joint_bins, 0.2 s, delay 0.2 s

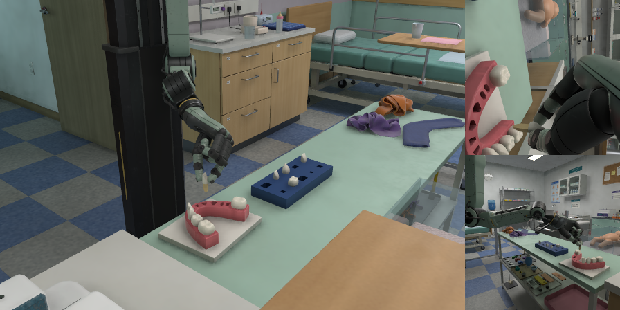R joints 40 -12 114 27 -47 -85, 497 -268 137, 36 -62 -70, 91 39 12, 1, tips 19 40 149, 22 68 151, 8 53 81, -13 50 71. Torso joints 755. Camera 1185 -882 605, -64 65 -41, 71 70 0

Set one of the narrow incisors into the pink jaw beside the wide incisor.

133 128 124 134 129 120 1 129 127 128 128 128 128 128 128 128 128 128 128 128
